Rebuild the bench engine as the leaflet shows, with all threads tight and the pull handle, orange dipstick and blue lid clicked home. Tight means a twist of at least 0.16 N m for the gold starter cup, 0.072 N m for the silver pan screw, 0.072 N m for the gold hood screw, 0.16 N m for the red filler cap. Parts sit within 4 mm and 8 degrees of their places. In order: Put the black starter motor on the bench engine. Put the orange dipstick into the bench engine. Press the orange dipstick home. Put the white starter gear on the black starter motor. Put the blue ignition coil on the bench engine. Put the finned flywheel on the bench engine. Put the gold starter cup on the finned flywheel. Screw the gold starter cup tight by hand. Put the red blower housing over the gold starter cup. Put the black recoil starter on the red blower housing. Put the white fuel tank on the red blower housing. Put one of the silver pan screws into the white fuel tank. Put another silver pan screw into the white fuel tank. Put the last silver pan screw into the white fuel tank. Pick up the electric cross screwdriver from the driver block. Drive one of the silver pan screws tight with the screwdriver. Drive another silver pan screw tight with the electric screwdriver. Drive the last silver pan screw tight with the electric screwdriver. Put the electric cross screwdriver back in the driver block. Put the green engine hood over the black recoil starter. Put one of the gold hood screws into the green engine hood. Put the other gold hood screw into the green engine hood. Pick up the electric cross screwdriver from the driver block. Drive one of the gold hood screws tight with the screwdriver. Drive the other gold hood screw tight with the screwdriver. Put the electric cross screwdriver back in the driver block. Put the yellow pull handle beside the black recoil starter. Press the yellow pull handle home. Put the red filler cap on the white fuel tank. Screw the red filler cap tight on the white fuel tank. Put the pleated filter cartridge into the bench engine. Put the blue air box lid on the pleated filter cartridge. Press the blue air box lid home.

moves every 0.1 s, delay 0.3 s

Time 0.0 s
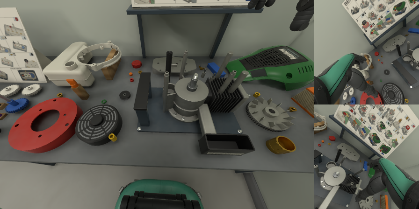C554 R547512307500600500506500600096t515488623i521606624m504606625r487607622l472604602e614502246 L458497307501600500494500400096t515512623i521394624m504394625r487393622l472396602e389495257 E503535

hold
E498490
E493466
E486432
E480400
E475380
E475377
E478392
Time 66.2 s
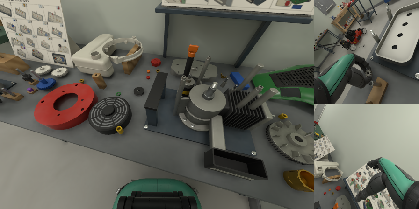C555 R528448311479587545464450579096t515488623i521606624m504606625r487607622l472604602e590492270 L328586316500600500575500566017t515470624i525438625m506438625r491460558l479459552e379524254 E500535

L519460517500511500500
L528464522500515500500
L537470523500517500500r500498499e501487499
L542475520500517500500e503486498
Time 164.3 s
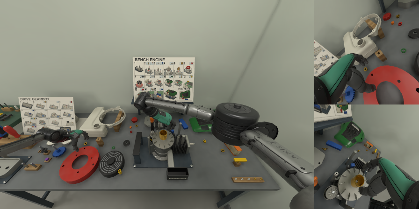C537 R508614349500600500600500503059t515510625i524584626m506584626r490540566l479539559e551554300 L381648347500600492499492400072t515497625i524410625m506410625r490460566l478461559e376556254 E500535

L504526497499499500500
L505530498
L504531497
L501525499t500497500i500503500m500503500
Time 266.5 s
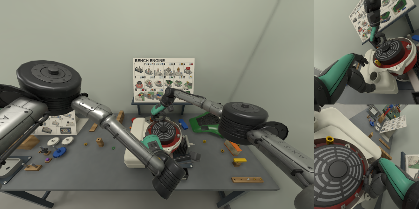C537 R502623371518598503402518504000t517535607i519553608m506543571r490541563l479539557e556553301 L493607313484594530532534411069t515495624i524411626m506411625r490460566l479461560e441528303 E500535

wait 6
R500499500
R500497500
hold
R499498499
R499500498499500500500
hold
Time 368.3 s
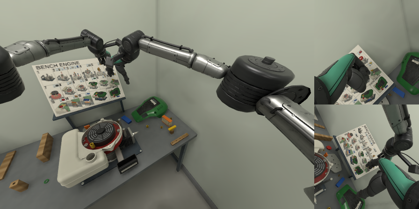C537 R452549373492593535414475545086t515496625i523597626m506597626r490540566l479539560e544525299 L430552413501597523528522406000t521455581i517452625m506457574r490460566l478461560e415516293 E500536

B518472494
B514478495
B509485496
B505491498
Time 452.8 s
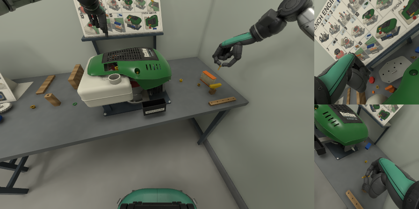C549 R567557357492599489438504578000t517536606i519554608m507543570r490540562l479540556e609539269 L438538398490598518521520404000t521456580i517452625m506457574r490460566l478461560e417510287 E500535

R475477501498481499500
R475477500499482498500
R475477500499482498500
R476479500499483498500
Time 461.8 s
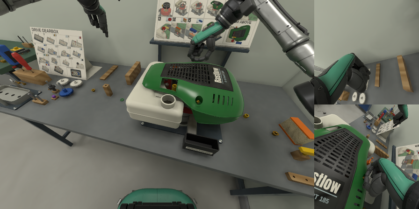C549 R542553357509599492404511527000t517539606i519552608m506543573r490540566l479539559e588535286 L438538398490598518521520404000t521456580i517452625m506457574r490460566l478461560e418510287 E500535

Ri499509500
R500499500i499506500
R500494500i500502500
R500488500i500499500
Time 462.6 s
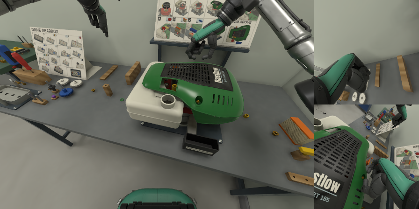C549 R542550357509599492404511527009t517530606i518565607m506543574r490540566l479539559e588534286 L438538398490598518521520404000t521456580i517452625m506457574r490460566l478461560e417510287 E500535

R500494500
hold
hold
hold
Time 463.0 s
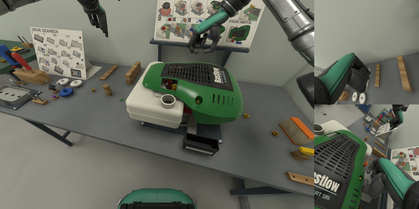C549 R542545357509599492404511527009t517530606i518564608m506543574r490540566l479539559e586531287 L438538398490598518521520404000t521456580i517452625m506457574r490460566l478461560e418510287 E500535

Rt500499501i500501502m500500501
Rt501493509i499509511m500501509r500499505l501500501
Rt501478517i498524517m498513534r499500523l501498515
Rt499466516i501534514m498544548r497527550l499510538
Rt498467508i504528505m498558539r497554549l494541547
Rt498479501i505515500m500544518r498564530l492562529
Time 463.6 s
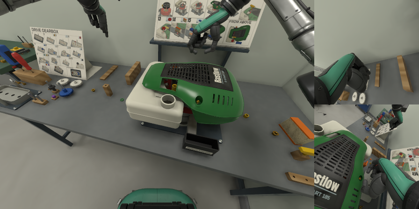C549 R542545357509599492404511527015t518526612i517570615m506543580r490539569l479539560e586531287 L438538398490598518521520404000t521456580i517452625m506457574r490460566l478461560e417510287 E500535

Rt498490498i503507498m500523501r500537508l494552507
Rt499496499m500511499r501517499l499526494
Rm500507500r500508498l500511495
hold
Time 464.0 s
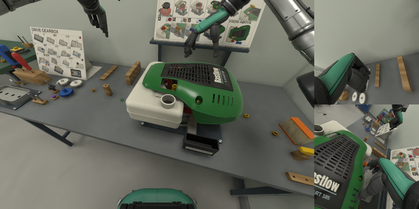C549 R542545357509599492404511527095t516490624i520603625m504598626r487595623l473586609e586531287 L438538398490598518521520404000t521456580i517452625m506457574r490460566l478461560e417510287 E500535

Rl499506497
Rr500501500
R497495500501502500500t500505501i501497500m500495500r500494500l500494503
R493486500501505500500t500511502i501492500m500489500r500488500l500491505
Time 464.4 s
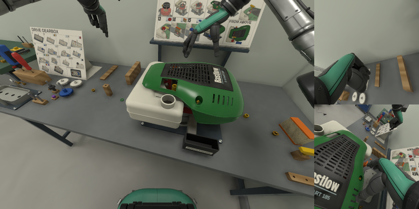C549 R542545357509599492404511527096t515488623i520602626m504606625r487606621l472603603e586531287 L438538398490598518521520404000t521456580i517452625m506457574r490460566l478461560e417510287 E500535

R487473500502509501500t500512501i500492500m500489500r500488500
R481461500503513503500t500513500m500489499r500488500l501493503
R478453501504516503500t500510500i500494499m500490500r500494500l501493503
R477451501504518503500t500502500i500501499m500499500r500495500l500496502
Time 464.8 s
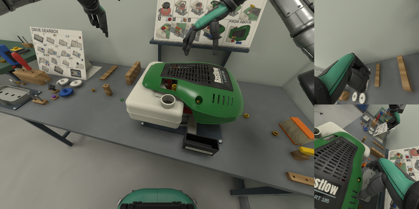C549 R540541357509599492406511532087t515495625i521595627m504599626r487598621l472597606e586530287 L438538398490598518521520404000t521456580i517452625m506457574r490460566l478461560e417510287 E500535

R477454501504517503500t500502500i500501499m500499500l500497501e490474500
R480459500504516502500i500498500m500497500r500497500
R484467500504512501500t500502500i500498500m500498500
R489477500503507501500t500502500i500498500m500499500
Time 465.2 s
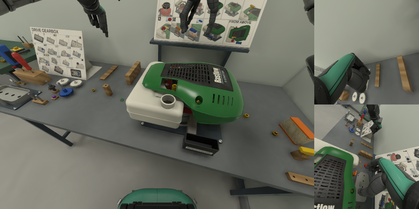C549 R531522358503600496416504554071t515505625i521590625m504590625r487589621l472590609e582522289 L438538398490598518521520404000t521456580i517452625m506457574r490460566l478461560e418510287 E500535

R494488500501503501500t499500500m500499500
Rt500502500i500499500
R500499500t499500500i500498500
Rt500502500
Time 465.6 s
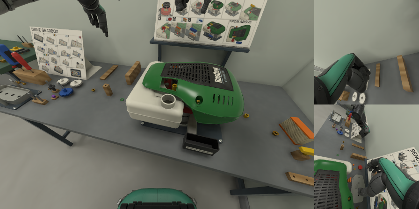C549 R525509358501600500425500566067t515507625i521589625m504588625r488587621l472589609e578513288 L438538398490598518521520404000t521456580i517452625m506457574r490460566l478461560e418510287 E500535

Rt500499500
Ri500499500 B501501501
Rt500499500 B502505502
B505511504
B508518506
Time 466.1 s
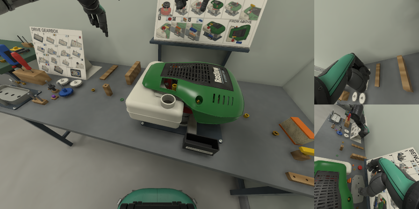C549 R524509358500600500425500566065t515508625i521587625m504587625r488587621l472589609e577513288 L438538398490598518521520404000t521456580i517452625m506457574r490460566l478461560e417510287 E500535

B511524509
B514530511
B516535513
B518539515
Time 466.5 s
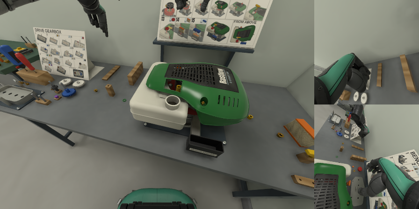C549 R524509358500600500425500566065t515507625i521587625m504587625r488587621l472589609e576513289 L438538398489598518521520404000t521456580i517452625m506457574r490460566l478461560e417510288 E500535

B520544517
B523549519
B525553520
B526557521
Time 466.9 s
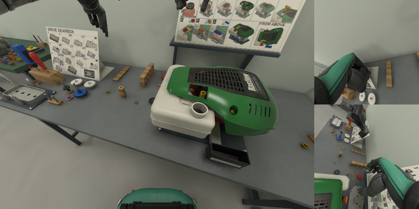C549 R524509358500600500425500566065t515507625i521587625m504587625r488587621l472589609e577513288 L438538398490598518521520404000t521456580i517452625m506457574r490460566l478461560e417510287 E500535

B527560523
B528563524
B529565525
B530567525
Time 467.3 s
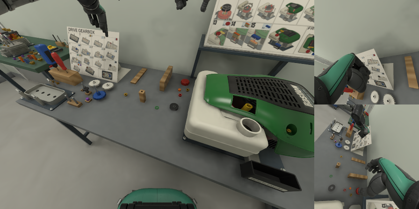C549 R524509358500600500425500566065t515507625i521587625m504587625r488587621l472589609e573513290 L438538398490598518521520404000t521456580i517452625m506457574r490460566l478461560e413510288 E500535

B530568525
B531569526
B531568526
B530568526
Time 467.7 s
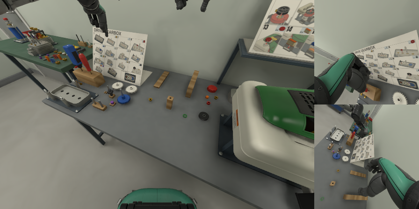C549 R524509358500600500425500566065t515507625i521587625m504587625r488587621l472589609e577513288 L438538398490598518521520404000t521456580i517452625m506457574r490460566l478461560e417510287 E500535

B529567525
B529565524
B529562524
B527560523
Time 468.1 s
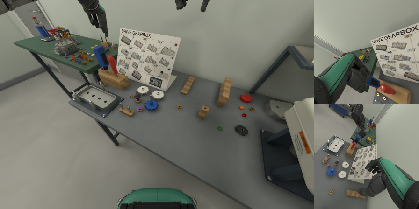C549 R524509358500600500425500566065t515507625i521587625m504587625r488587621l472589609e577513288 L438538398490598518521520404000t521456580i517452625m506457574r490460566l478461560e418510287 E500536

B526557522
B524553520
B522549518
B520544517
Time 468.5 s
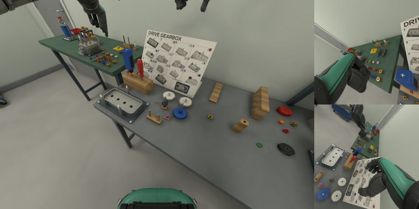C549 R524509358500600500425500566065t515507625i521587625m504587625r488587621l472589609e577513288 L438538398490598518521520404000t521456580i517452625m506457574r490460566l478461560e418510287 E500535

B518539515
B516534513
B514529511
B511523509
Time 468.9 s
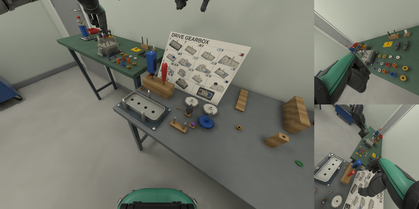C549 R524509358501600500425500566065t515507625i521587625m504587625r488587621l472589609e577513288 L438538398490598518521520404000t521456580i517452625m506457574r490460566l478461560e418510287 E500536

B508518507
B505512504
hold
hold
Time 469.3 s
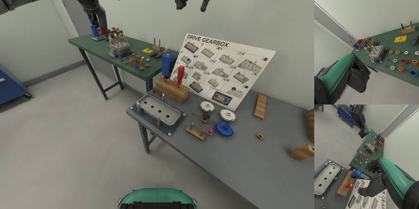C549 R524509358501600500425501566065t515507625i521587625m504587625r488587621l472589609e578513288 L438538398490598518521520404000t521456580i517452625m506457574r490460566l478461560e418510287 E500536

hold
hold
hold
hold
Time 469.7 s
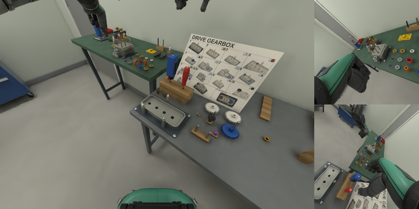C549 R524509358501600500425500566065t515507625i521587625m504587625r488587621l472589609e577513288 L438538398490598518521520404000t521456580i517452625m506457574r490460566l478461560e418510287 E500536

hold
hold
R499509504
R496521509
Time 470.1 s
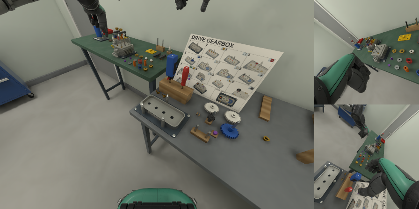C549 R524509358500600500425500566065t515507625i521587625m504587625r488587621l472589609e577513288 L438538398490598518521520404000t521456580i517452625m506457574r490460566l478461560e418510287 E500535

R493536516
R492544521
R492549523500499500500
R492548523
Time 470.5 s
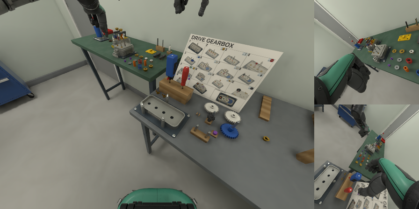C549 R524513360500600500425500566065t515507625i521587625m504587625r488587621l472589609e577515289 L438538398490598518521520404000t521456580i517452625m506457574r490460566l478461560e417510287 E500535

R492545521
R493539518
R495528513
R497517508e498505500
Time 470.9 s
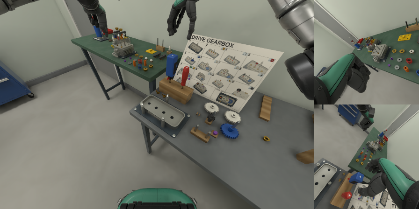C549 R520533370500600500424501565065t515507625i521587625m504587625r488587621l472589609e575524291 L438538398490598518521520404000t521456580i517452625m506457574r490460566l478461560e417510287 E500535

R499508503
hold
hold
hold
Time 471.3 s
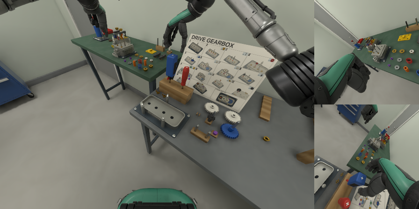C549 R518546376500600500424500565065t515507625i521587625m504587625r488587621l472589609e572529292 L438538398490598518521520404000t521456580i517452625m506457574r490460566l478461560e418510287 E500535

hold
R497504499500497501500
R495510499500494501500
R495518499500495500500
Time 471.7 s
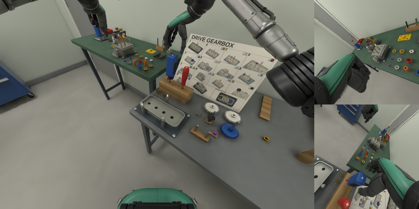C549 R518546376500600500424500565065t515507625i521587625m504587625r488587621l472589609e572529292 L438538398490598518521520404000t521456580i517452625m506457574r490460566l478461560e417510287 E500535

R497523499500497500500
R499526499
R500525499t500502500i500497500m500497500r500497500l500497500
R500521499t500504500i500495500m500495500r500495500l500495500
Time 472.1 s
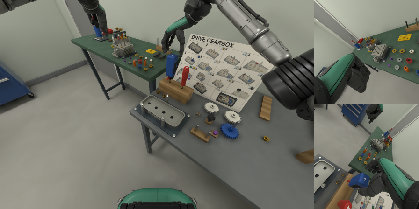C549 R516552376500600500420500560065t515507625i521587625m504587625r488587621l472589609e572532293 L438538398490598518521520404000t521456580i517452625m506457574r490460566l478461560e417510287 E500535

R500516500i500495500m500495500r500495500l500495500
R500508500t500504500i500495500m500495500r500495500l500496500
Rt500504500i500495500m500495500r500495500l500495500
Rt500504500i500495500m500495500r500495500l500495500
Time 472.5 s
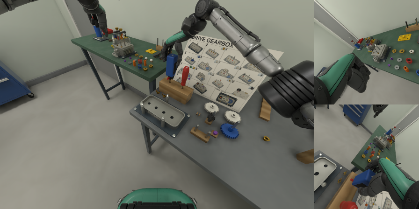C549 R516562375500600500420500560059t515509625i521583625m504584625r488584621l473585609e573538292 L438538398490598518521520404000t521456580i517452625m506457574r490460566l478461560e417510287 E500535

Rt500504500i500495500m500495500r500495500l500495500
Rt500504500i500495500m500495500r500495500l500495500
Rt500504500i500495500m500495500r500495500l500495500
Rt500504500i500495500m500495500r500495500l500495500
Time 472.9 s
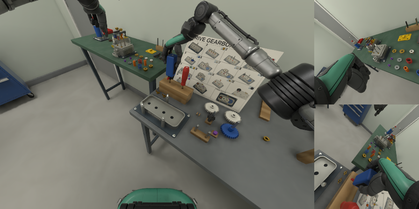C549 R516563375500600500420500560049t515514625i521577625m504578625r488578621l472579609e574539292 L438538398490598518521520404000t521456580i517452625m506457574r490460566l478461560e417510287 E500535

Rt500505500i500495500m500495500r500495500l500495500
Rt500500499i501500500m500495500r500495500l500495500
Rt500511498i500496499m500498499r500499500
Rt502531492i500487497m500494498r500497499
